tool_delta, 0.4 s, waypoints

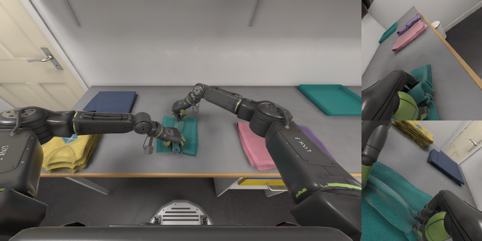R -11 527 476, -1 100 0, -99 -1 14, 1, tips 16 33 124, 21 49 125, 3 49 126, -13 47 121, -28 49 109. L -30 535 291, 4 100 1, -99 4 -15, 22, tips 15 -32 123, 20 -68 125, 4 -71 125, -12 -66 122, -28 -66 110. Base. Head 0 49. Camera 1355, 0 75 66, 100 0 0

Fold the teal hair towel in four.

R500500498500500500499t505545475i497474486m503486492r500500500l500500500 L500501497499500500503t500504501i500501500m500500500r500501499l500500500 B500500500 E500500
